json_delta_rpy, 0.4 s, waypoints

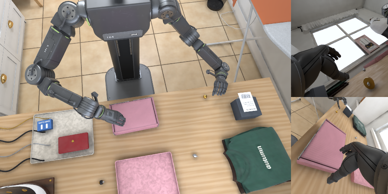R 489 -107 133, 1 -10 -99, 24 97 -10, 81, tips 13 -11 103, 18 89 104, 3 90 105, -11 90 102, -23 87 86. L 420 474 80, 82 -47 -32, -28 17 -95, 56, tips 13 -5 105, 18 -73 106, 4 -74 106, -10 -74 102, -24 -76 91. Base. Camera 745 -9 1035, -36 8 -93, 16 99 2

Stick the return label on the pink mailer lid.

{"right": {"position": {"x": -0.2, "y": 0.0, "z": 0.0}, "rotation": {"roll": 0.1, "pitch": 0.0, "yaw": 0.0}, "thumb": {"thumb_x": 0.0, "thumb_y": -0.2, "thumb_z": -0.1}, "index": {"index_x": 0.0, "index_y": 0.1, "index_z": -0.1}, "middle": {"middle_x": 0.0, "middle_y": -0.2, "middle_z": 0.0}, "ring": {"ring_x": 0.0, "ring_y": -0.1, "ring_z": 0.0}, "little": {"little_x": -0.4, "little_y": 1.1, "little_z": -0.7}}, "left": {"position": {"x": -0.2, "y": -0.1, "z": 0.2}, "rotation": {"roll": 0.1, "pitch": 0.0, "yaw": 0.0}, "grip": 0.69, "thumb": {"thumb_x": 0.1, "thumb_y": 0.2, "thumb_z": 0.0}, "index": {"index_x": -0.1, "index_y": 0.2, "index_z": 0.0}, "middle": {"middle_x": 0.0, "middle_y": 0.2, "middle_z": 0.2}, "ring": {"ring_x": 0.0, "ring_y": 0.2, "ring_z": 0.0}, "little": {"little_x": -0.1, "little_y": 0.0, "little_z": 0.3}}, "base": {"forward": -2.6, "left": 61.6, "turn_left": 0.0}}
